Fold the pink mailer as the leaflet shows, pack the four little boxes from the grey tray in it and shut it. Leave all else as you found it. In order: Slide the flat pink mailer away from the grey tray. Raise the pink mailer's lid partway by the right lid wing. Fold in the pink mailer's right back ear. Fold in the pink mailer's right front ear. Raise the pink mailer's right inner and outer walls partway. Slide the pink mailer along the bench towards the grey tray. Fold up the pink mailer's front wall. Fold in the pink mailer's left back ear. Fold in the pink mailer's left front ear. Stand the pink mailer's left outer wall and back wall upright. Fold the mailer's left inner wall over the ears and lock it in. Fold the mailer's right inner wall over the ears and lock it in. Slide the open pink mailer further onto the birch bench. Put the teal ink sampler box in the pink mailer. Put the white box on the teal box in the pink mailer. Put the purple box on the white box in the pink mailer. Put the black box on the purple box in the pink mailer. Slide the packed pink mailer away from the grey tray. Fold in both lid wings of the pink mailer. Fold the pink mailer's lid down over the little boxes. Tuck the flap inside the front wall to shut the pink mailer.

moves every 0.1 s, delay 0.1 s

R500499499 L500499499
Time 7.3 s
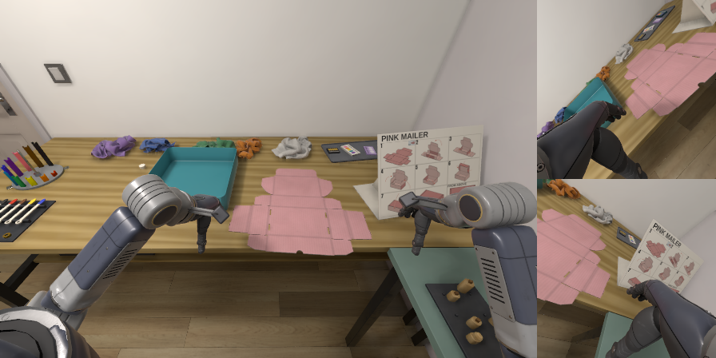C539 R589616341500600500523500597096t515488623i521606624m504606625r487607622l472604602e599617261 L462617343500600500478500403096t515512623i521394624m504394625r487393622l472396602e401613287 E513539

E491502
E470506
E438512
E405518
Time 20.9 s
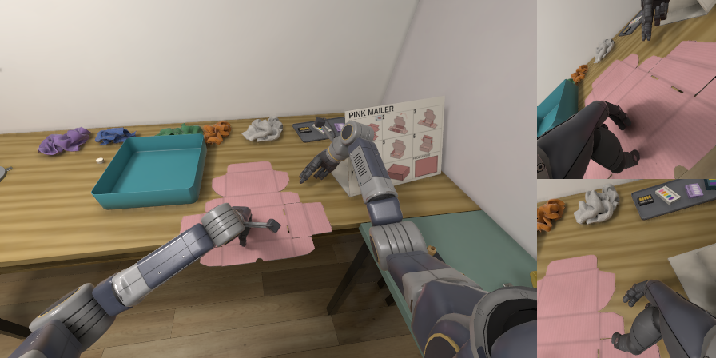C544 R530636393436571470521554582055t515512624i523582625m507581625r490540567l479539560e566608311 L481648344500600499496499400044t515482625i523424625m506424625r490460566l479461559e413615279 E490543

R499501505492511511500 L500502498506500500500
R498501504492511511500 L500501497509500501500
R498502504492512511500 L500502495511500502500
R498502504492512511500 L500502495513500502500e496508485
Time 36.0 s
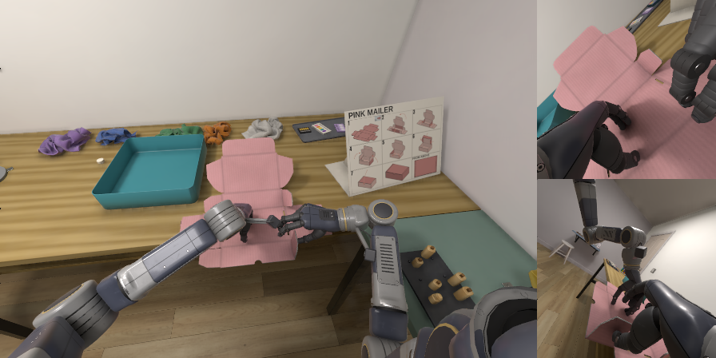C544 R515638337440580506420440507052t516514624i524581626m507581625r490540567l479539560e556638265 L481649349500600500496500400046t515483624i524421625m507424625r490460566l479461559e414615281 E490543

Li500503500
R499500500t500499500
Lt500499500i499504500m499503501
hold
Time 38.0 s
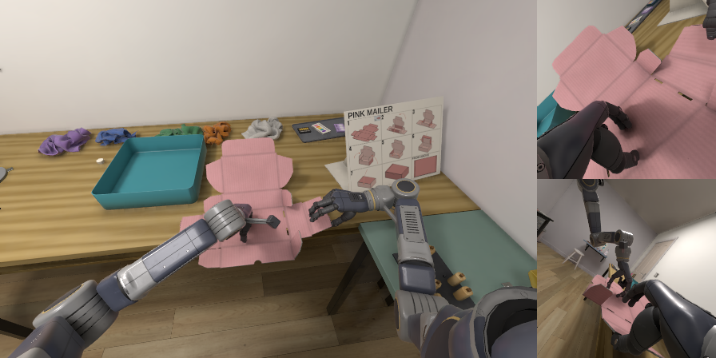C544 R537636350441580498420441497057t516510624i524581626m507581625r490540567l479539560e574628283 L481649349500600499496499400042t514482624i523428625m506423625r490460566l479461559e414615281 E490543

R463462496500500486500t499503500
R457468495500500487500t499503500 Li500495500
R452476494500500488500t499503500e496492516 Lt502499500i500495501m500504502
R448487494501500490500t499503500 Li500495501
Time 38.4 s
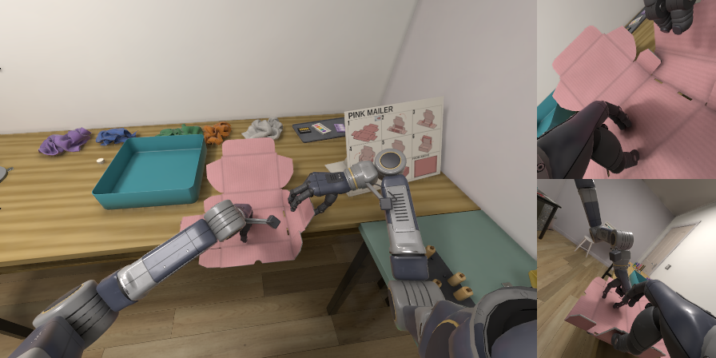C544 R521621348459591498409459497056t515511624i524581626m507581625r490540567l479539560e573626289 L481649348500600499496499400043t515482624i524426625m506423625r490460566l479461559e414615281 E490543

R449496494501500493500 Li500496501
R456501495500500495500t499503500
R467502496500500496500 Li500495500
R478503497500500497500 Lm500504501
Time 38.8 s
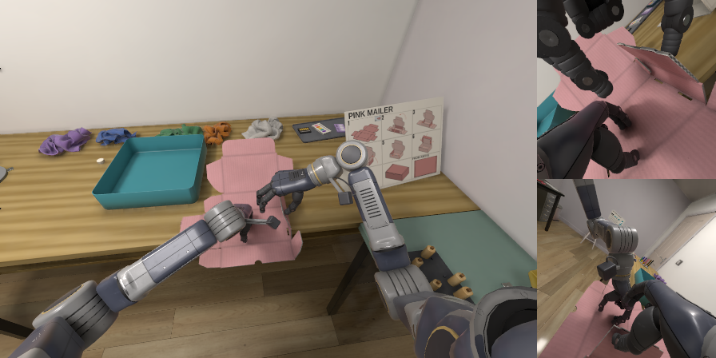C544 R503620346469595499405469497056t515511624i524581626m507581625r490540567l479539560e569623295 L481649349500600500496500400043t515482624i524425625m506423625r490460566l479461559e414615281 E490543

R490504499500500498500t500503500
R502502500500500496500 Lm500504501
R517500502500500493500t501503500 Li501498501
R535499504501500491500
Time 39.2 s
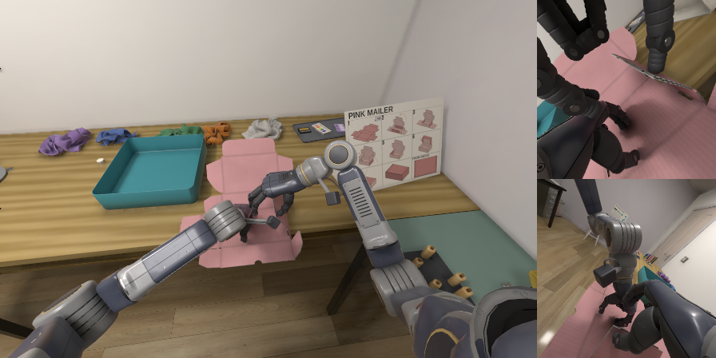C544 R500621346475597499403475497053t514513624i524581626m507581625r490540567l479539560e567623296 L481649349500600500496500400045t515482624i524422625m507423625r490460566l479461559e414615281 E490543

R546502506501500491500 Li500499501m500505502
R548510507500500492500t501500500e520495496
R545516506500500493500t501499500 Lt501499500m499505501
R540514503500500495500t500498500e519498491 Li500499500m499504501
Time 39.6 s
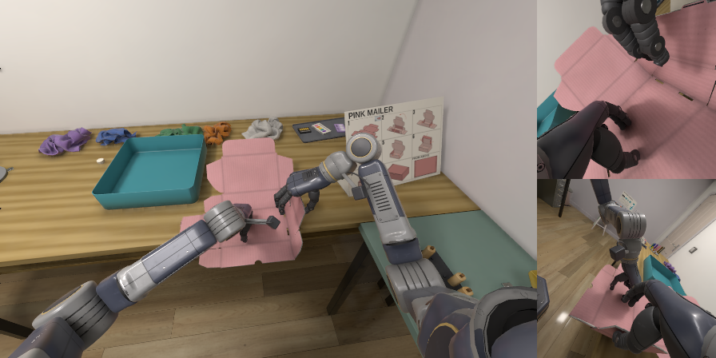C544 R517623348486599500401486497053t515514624i524581626m507581625r490540567l479539560e574620296 L481649349500600500496500400044t516482624i524423626m507424626r490460566l479461559e414615281 E490543

R532507499500500497500e522494491 Lt500499500
R522496495500501498500e522491493
R510489492500504499500t500499500e516494494
R499491490500509500500e507502491
